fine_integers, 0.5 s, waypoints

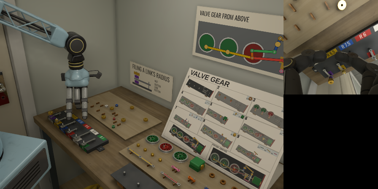R 682 85 73, 0 0 -100, -93 -37 1, 16, tips 0 -21 158, 30 125 157, 0 18 160, -30 125 157. Base. Camera -212 -430 612, 87 23 -44, 26 -97 1
68248,8473,7271,25987,-17546,-23,1563,0,-2070,15767,3034,12479,15680,0,1822,16007,-3034,12470,15682,0,0,0

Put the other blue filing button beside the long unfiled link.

81293,-2380,6259,27990,-14250,-27,1581,0,-2035,15774,3034,12474,15685,0,1762,16002,-3034,12426,15702,-6,0,-1
